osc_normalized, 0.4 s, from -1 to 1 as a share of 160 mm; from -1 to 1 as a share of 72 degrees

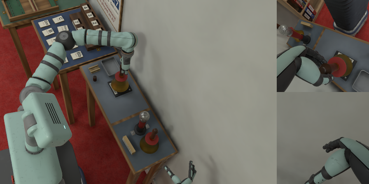R 542 -250 372, 20 93 -31, 98 -20 6, 81, tips 13 -10 103, 18 89 104, 3 90 105. L 544 354 206, 7 44 -89, 15 88 45, 26, tips 14 -20 104, 18 -59 105, 4 -59 105. Base. Camera 167 -432 1416, 28 44 -85, 92 -36 12

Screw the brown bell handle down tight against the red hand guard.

[0.000, 0.000, 0.000, 0.000, 0.000, 0.000, -1.00, 0.000, 0.000, 0.000, 0.000, 0.000, 0.000, 0.000, 0.000, 0.000, -0.013, 0.002, -0.001, -0.003, -0.002, -0.710, 0.72, 0.000, 0.000, 0.000, 0.000, 0.000, 0.000, 0.000, 0.000, 0.000, 0.000, 0.000, 0.000]
